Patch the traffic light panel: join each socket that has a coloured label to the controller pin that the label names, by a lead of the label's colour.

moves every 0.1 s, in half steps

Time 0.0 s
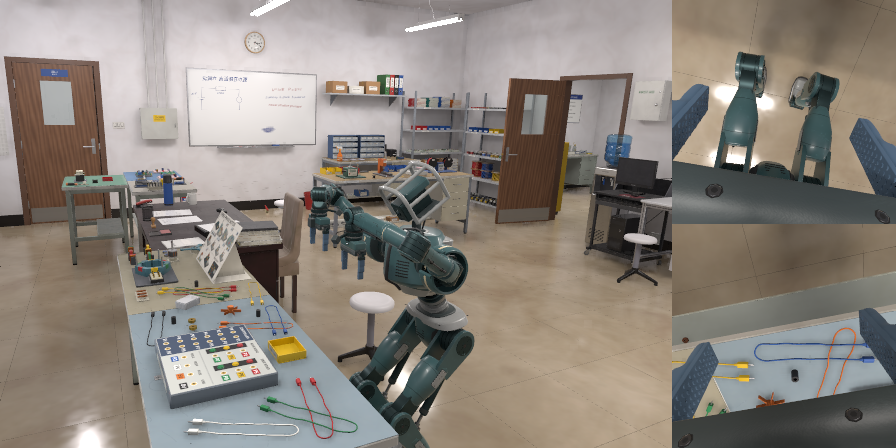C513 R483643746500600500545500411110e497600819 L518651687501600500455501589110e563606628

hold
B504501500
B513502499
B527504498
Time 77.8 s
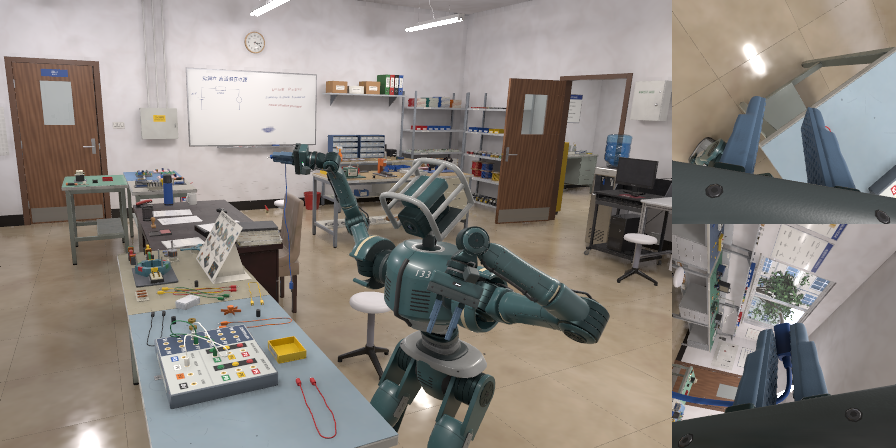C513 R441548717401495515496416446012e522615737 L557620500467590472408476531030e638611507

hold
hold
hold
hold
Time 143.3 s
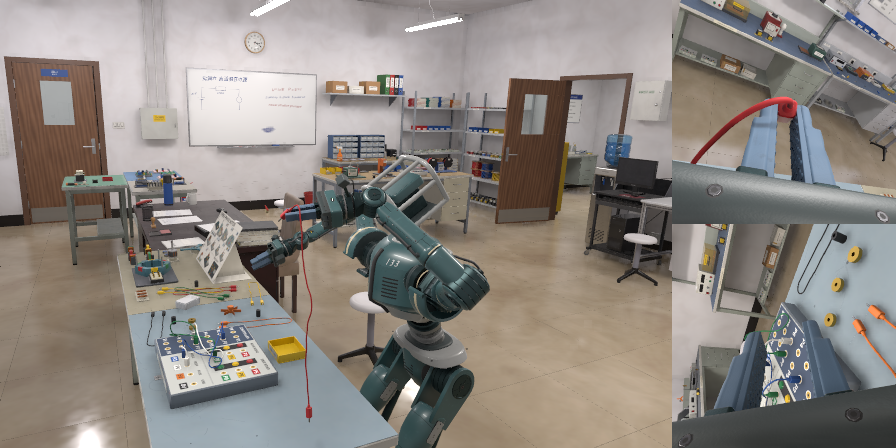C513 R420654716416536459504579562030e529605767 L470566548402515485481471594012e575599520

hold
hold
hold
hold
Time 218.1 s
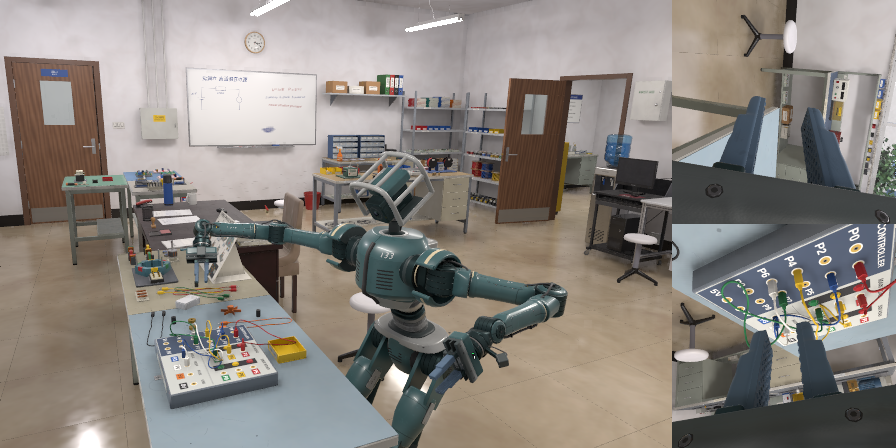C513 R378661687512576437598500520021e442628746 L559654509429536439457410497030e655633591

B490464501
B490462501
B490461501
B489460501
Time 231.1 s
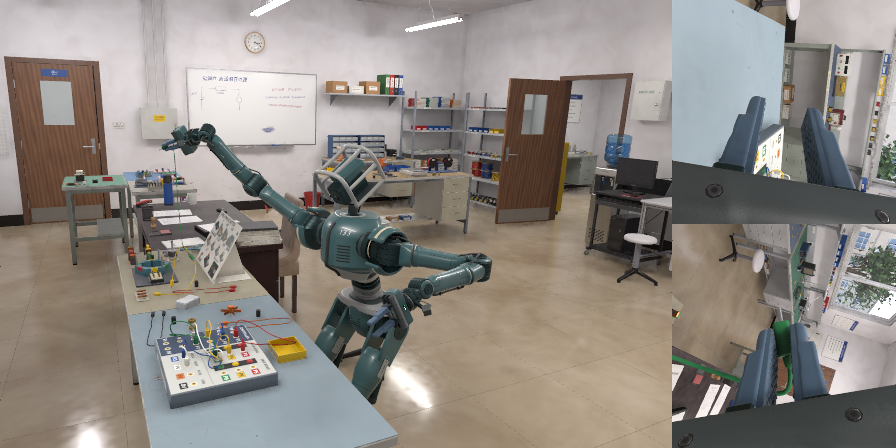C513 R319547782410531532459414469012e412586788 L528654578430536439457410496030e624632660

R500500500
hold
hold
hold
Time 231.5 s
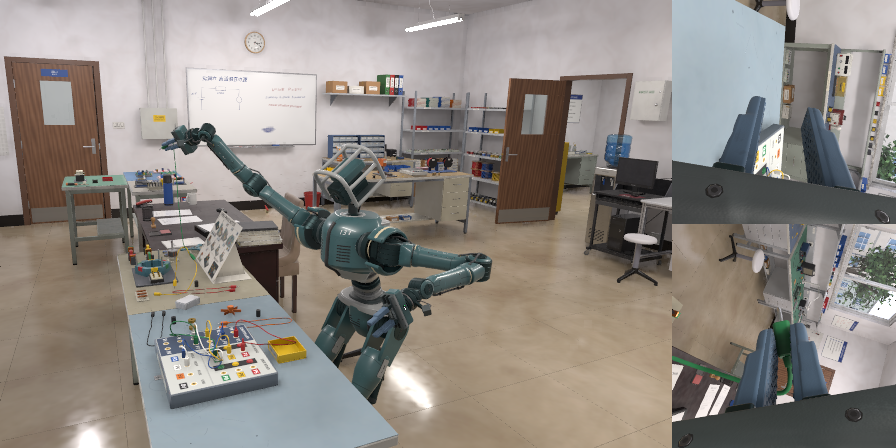C513 R319547782410531532459414469012e413586788 L528654578430536439457410496030e624632660

hold
hold
hold
hold
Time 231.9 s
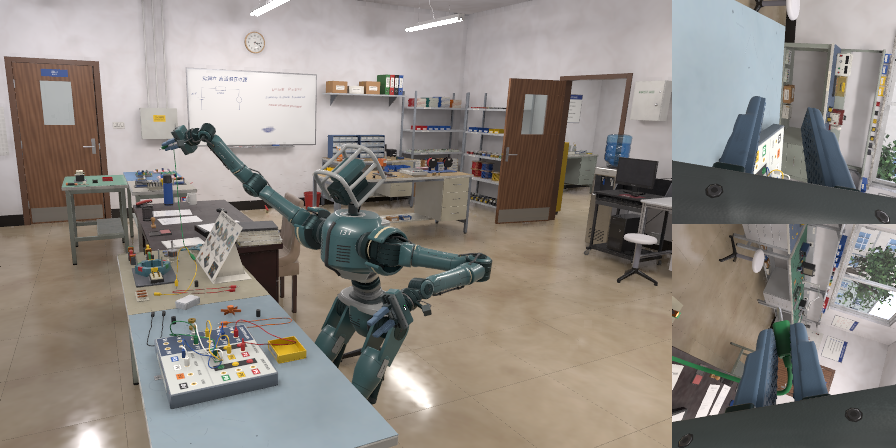C513 R319547782410531532459414469012e412586788 L528654578430536439457410496030e624632660

hold
hold
hold
hold
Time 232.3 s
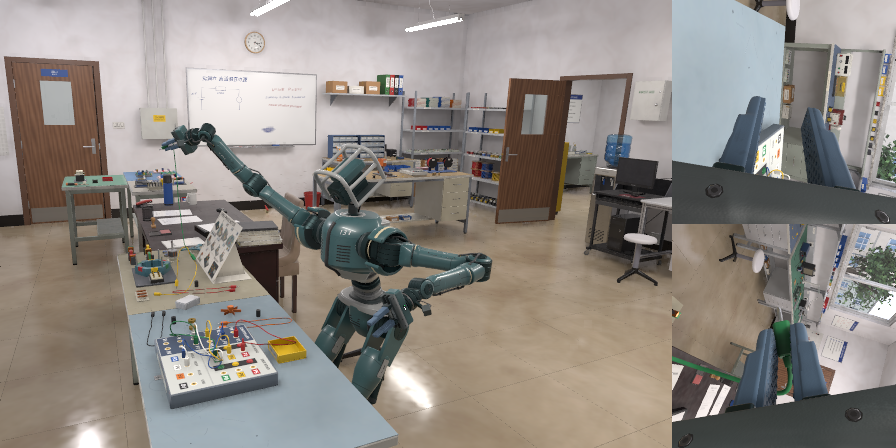C513 R319547782410531532459414469012e412586788 L528654578430536439457410496030e624632660

hold
R511498497500498503500
R525498493500496503500
R546498488500490503500
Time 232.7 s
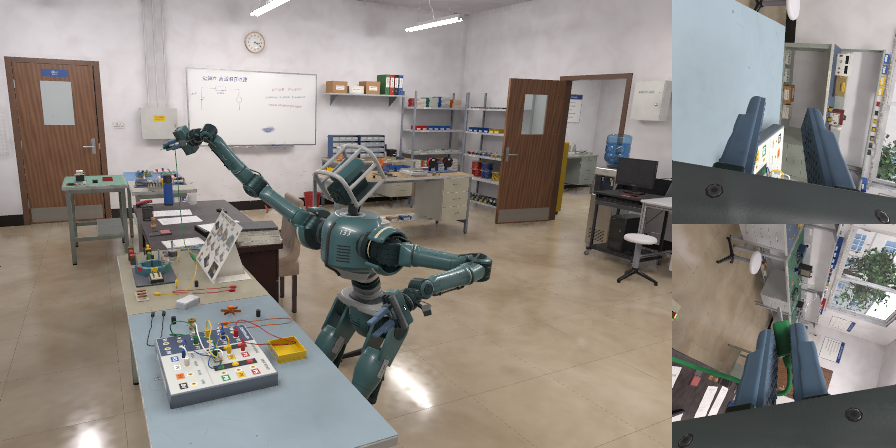C513 R321547781410529531461414468012e412588791 L528654578430536439457410496030e624632660

R563498482500486506500
R574498482500482508500
R581500480502478510500
R586500478503474511500
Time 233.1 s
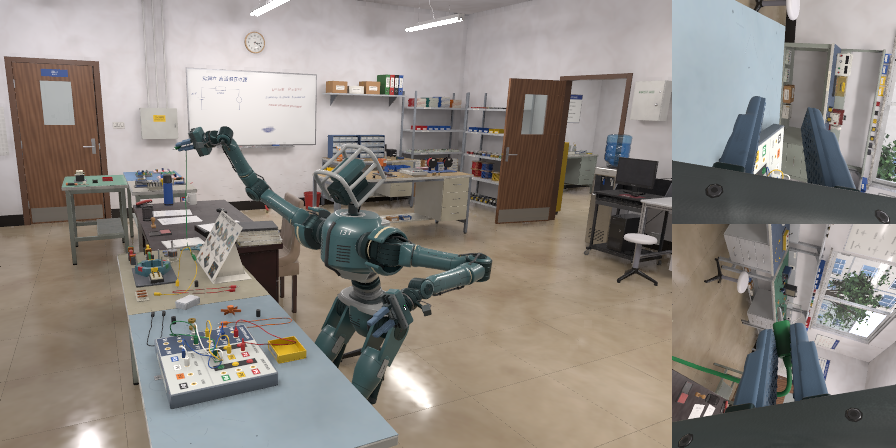C513 R336547777405524519471412463012e413595804 L528654578430536439457410496030e624632660

R588498475505470513500
R591498475509470514500
R592500474513472515500
R592498474516474515500
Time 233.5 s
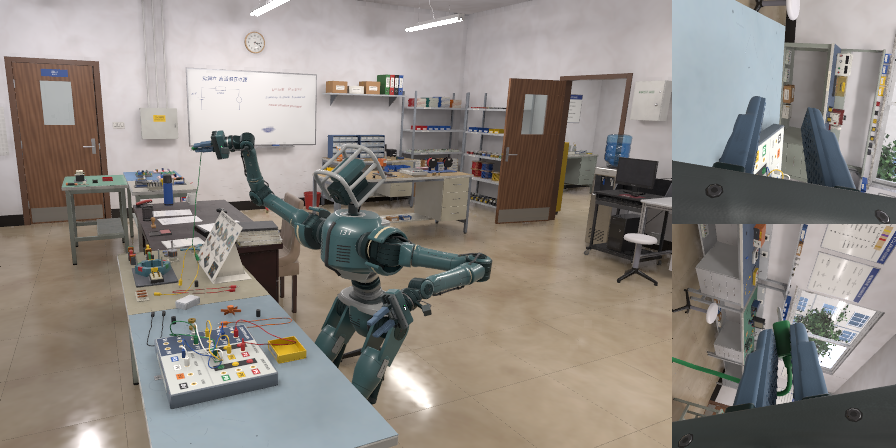C513 R355547772401513500489412453012e415602814 L528654578430536439457410496030e624632660

R592498474516476515500
R587498477515482514500
R574498479513488509500
R562498481510490507500
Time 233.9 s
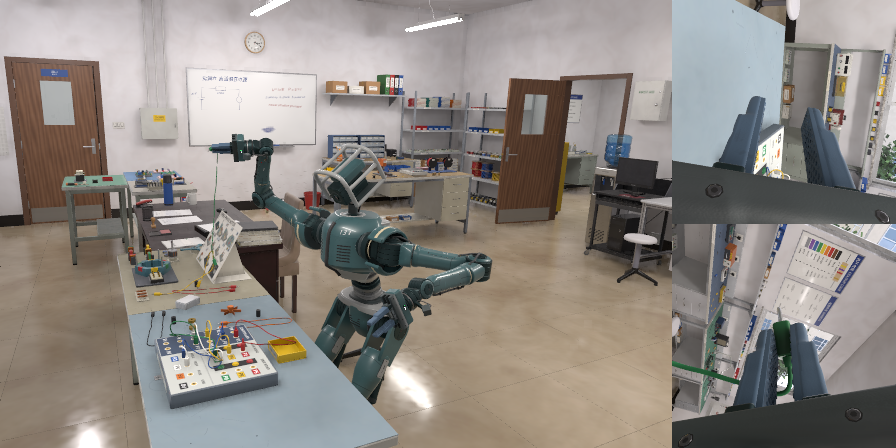C513 R373547768401504487504417444012e417605818 L528654578430536439457410496030e624632660

R549500485507494504500
R535500492504496504500
R522498494503498503500
hold
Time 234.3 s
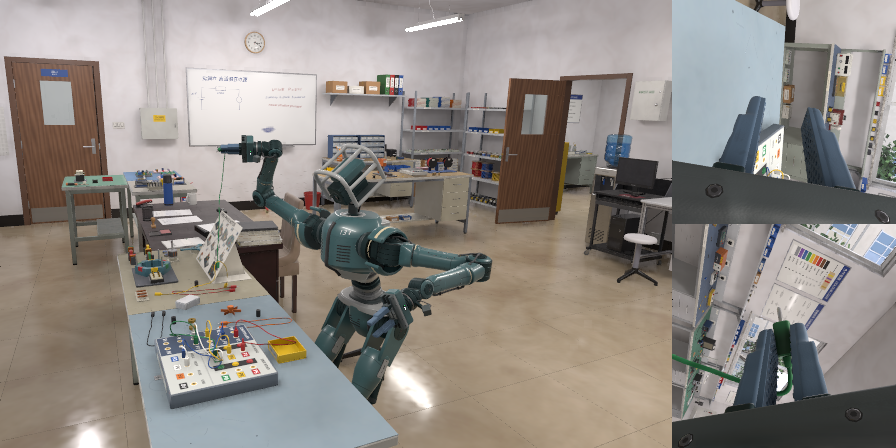C513 R382546765401501484509420441012e418604818 L528654578430536439457410496030e624632660

R503500497
hold
R500500500
hold
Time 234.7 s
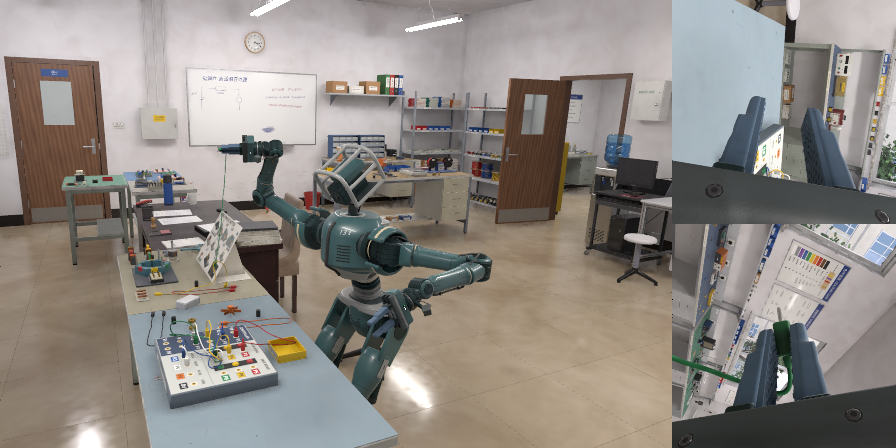C513 R382546765401501484509420441012e417603818 L528654578430536439457410496030e624632660

hold
hold
hold
hold
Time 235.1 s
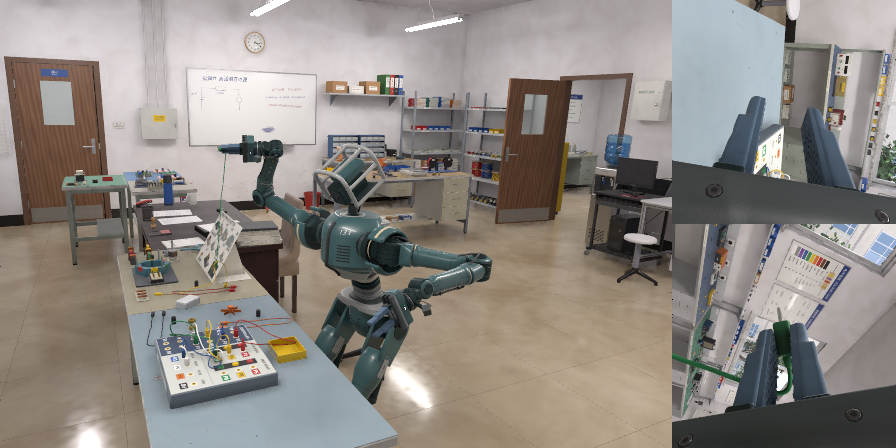C513 R382546765401501484509420441012e417603818 L528654578430536439457410496030e624632660

hold
hold
hold
hold
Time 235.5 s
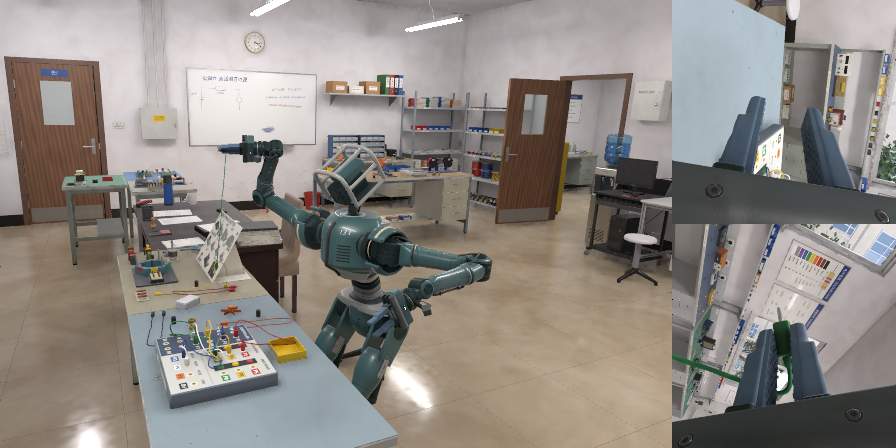C513 R382546765401501484509420441012e417603818 L528654578430536439457410496030e624632660

hold
hold
hold
hold
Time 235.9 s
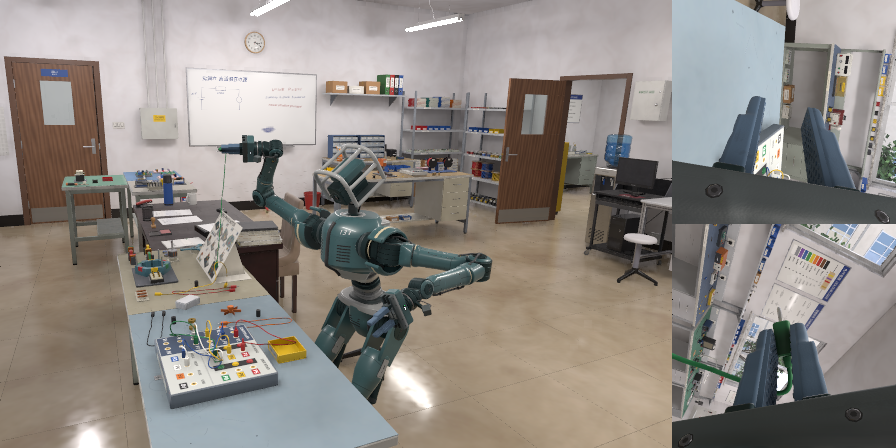C513 R382546765401501484509420441012e417603818 L528654578430536439457410496030e624632660

hold
R503488491500498500500e506486497
R505474483499498499500
R509456473499496499500
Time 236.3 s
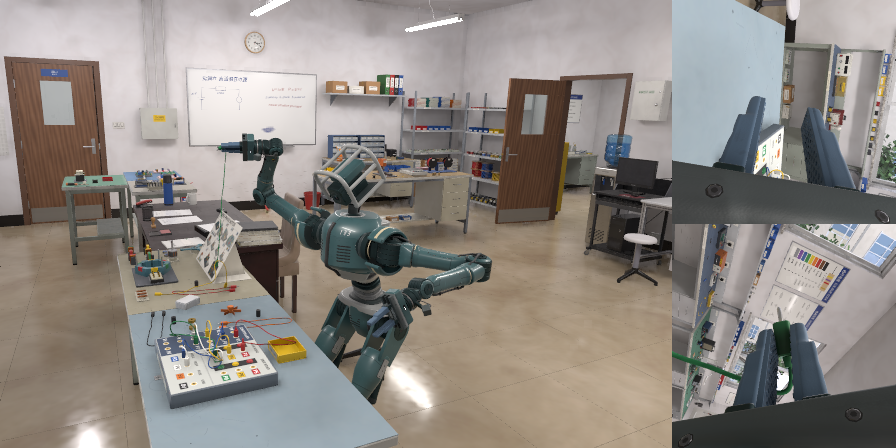C513 R382544764402502483509419441012e418601817 L528654578430536439457410496030e624633660

R509444464499494499500
R509442464497494497500
R509446467499494499500
R508456474499496501500
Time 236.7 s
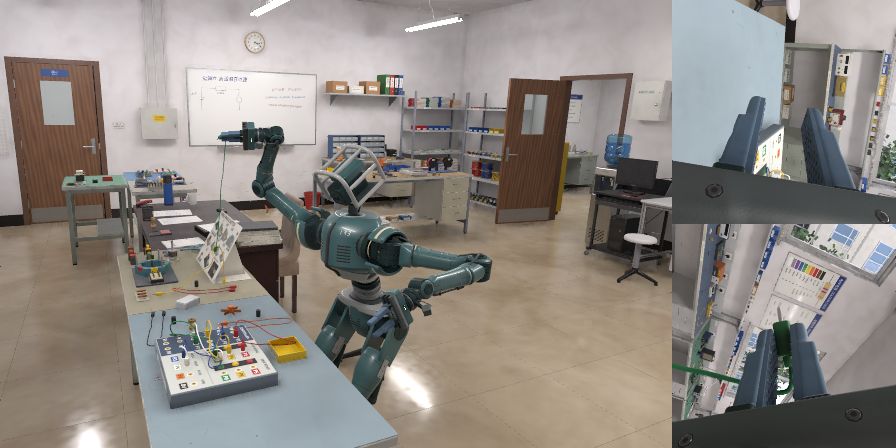C513 R384532756402504479510419443012e419590809 L528654578430536439457410496030e624633660

R505466480
R504476487497500500500
R503484491
R501492496
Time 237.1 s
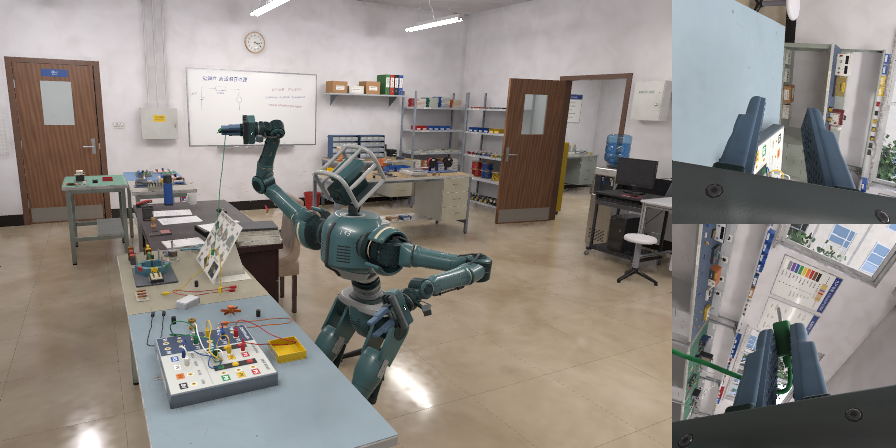C513 R385527753403503478510418444012e419586805 L528654578430536439457410496030e624633660

hold
hold
hold
hold
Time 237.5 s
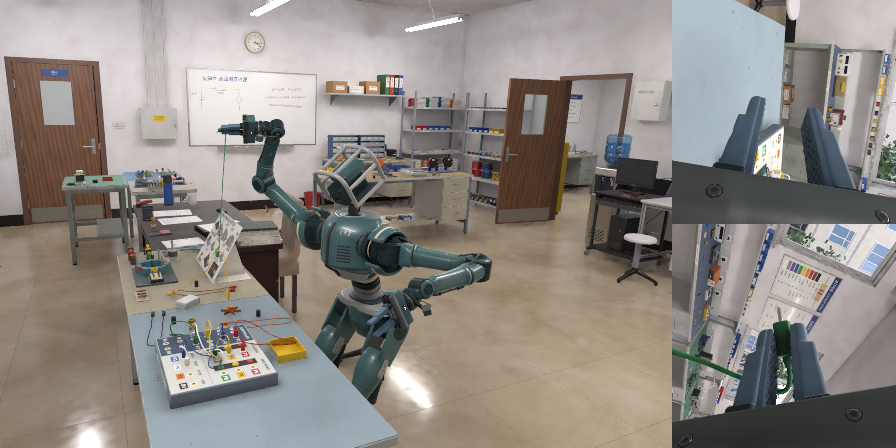C513 R385526753403503478510418444012e420585805 L528654578430536439457410496030e624633660

hold
hold
hold
hold
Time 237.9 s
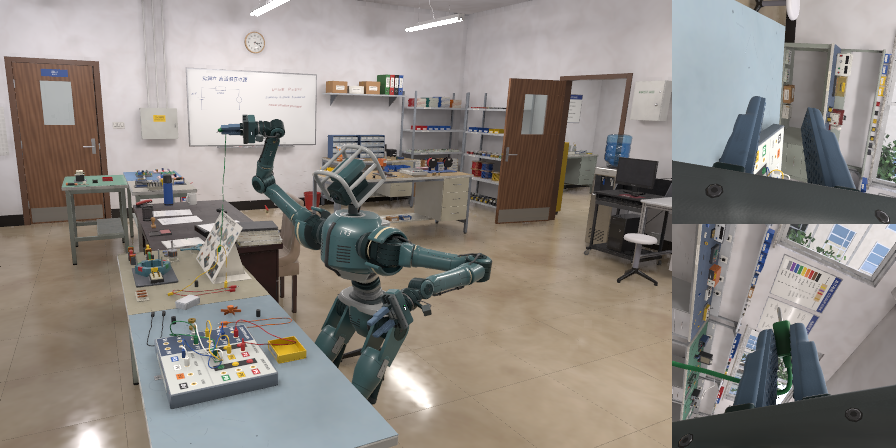C513 R385526753403503478510418444012e419585805 L528654578430536439457410496030e624633660

hold
hold
hold
hold
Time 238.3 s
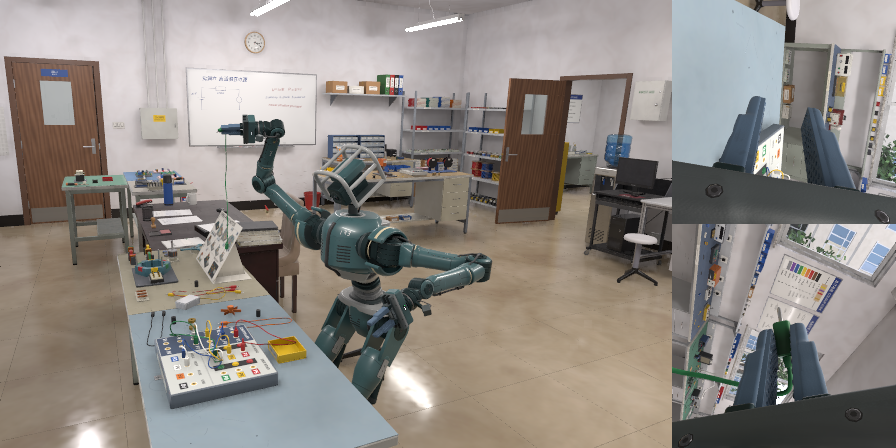C513 R385526753403503478510418444012e419586805 L528654578430536439457410496030e624633660

hold
hold
hold
hold
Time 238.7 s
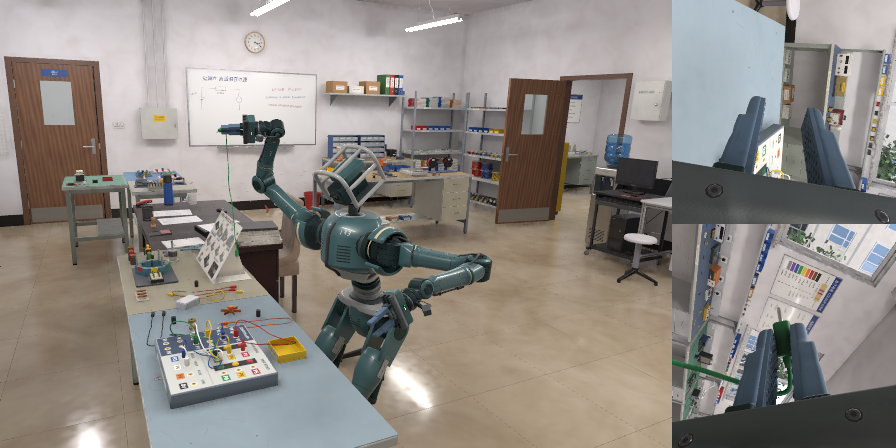C513 R385526753403503478510418444012e419586805 L528654578430536439457410496030e624633660

hold
hold
hold
hold
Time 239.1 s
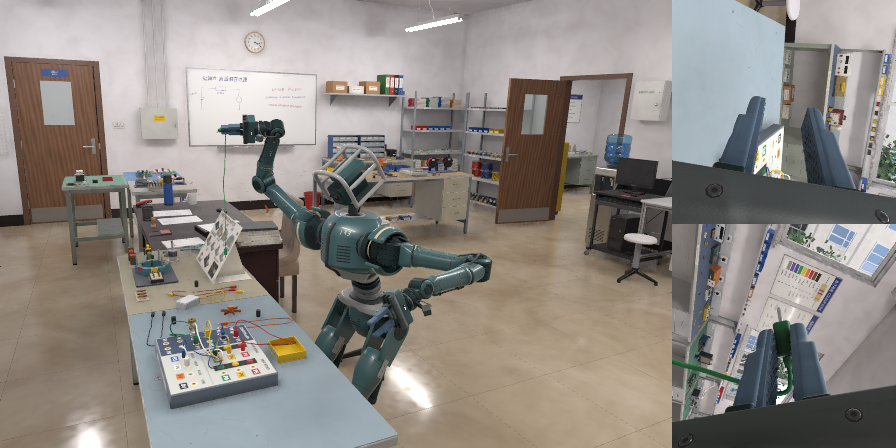C513 R385526753403503478510418444012e419586805 L528654578430536439457410496030e624633660

hold
hold
hold
hold
